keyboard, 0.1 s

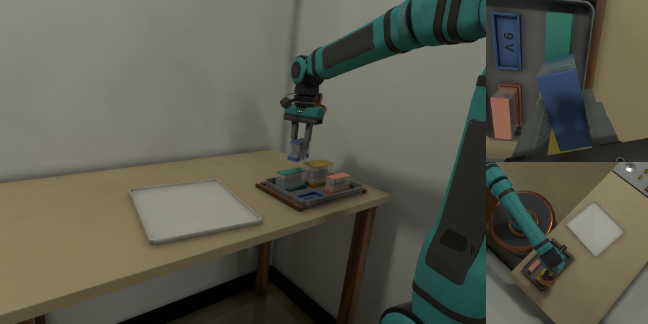R 192 226 960, 0 100 1, -79 -1 62, 32. Camera 367, 2 29 96, 100 -6 0

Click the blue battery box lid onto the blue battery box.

> d5 f4 s23 e3 x11
